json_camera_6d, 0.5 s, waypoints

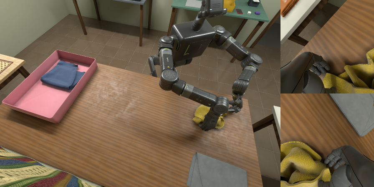R 432 182 885, 3 9 100, -9 99 -9, 44, tips 15 18 125, 21 76 125, 4 76 125, -12 77 122, -28 78 109. L 630 105 974, -29 43 85, -84 -54 -1, 44, tips 15 -17 124, 21 -76 125, 4 -77 125, -12 -77 122, -28 -79 109. Base. Camera 870, 2 -57 -82
{"right": {"position": [0.432, 0.182, 0.885], "rotation": [0.996, 0.085, -0.038, -0.088, 0.992, -0.087], "gripper": 0.044, "thumb": [0.015, 0.018, 0.125], "index": [0.021, 0.076, 0.125], "middle": [0.004, 0.076, 0.125], "ring": [-0.012, 0.077, 0.122], "little": [-0.028, 0.078, 0.109]}, "left": {"position": [0.630, 0.105, 0.974], "rotation": [-0.456, 0.723, -0.519, -0.842, -0.540, -0.013], "gripper": 0.044, "thumb": [0.015, -0.017, 0.124], "index": [0.021, -0.076, 0.125], "middle": [0.004, -0.077, 0.125], "ring": [-0.012, -0.077, 0.122], "little": [-0.028, -0.079, 0.109]}, "base": [0.000, 0.000, 0.000]}

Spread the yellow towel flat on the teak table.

{"right": {"position": [0.434, 0.165, 0.896], "rotation": [0.996, 0.085, -0.038, -0.088, 0.992, -0.087], "gripper": 0.044, "thumb": [0.015, 0.017, 0.124], "index": [0.021, 0.076, 0.125], "middle": [0.004, 0.076, 0.125], "ring": [-0.012, 0.077, 0.122], "little": [-0.028, 0.079, 0.109]}, "left": {"position": [0.610, 0.097, 0.983], "rotation": [-0.458, 0.725, -0.515, -0.839, -0.544, -0.019], "gripper": 0.044, "thumb": [0.015, -0.017, 0.124], "index": [0.021, -0.076, 0.125], "middle": [0.004, -0.077, 0.125], "ring": [-0.012, -0.077, 0.121], "little": [-0.028, -0.079, 0.109]}, "base": [0.000, 0.000, 0.000]}
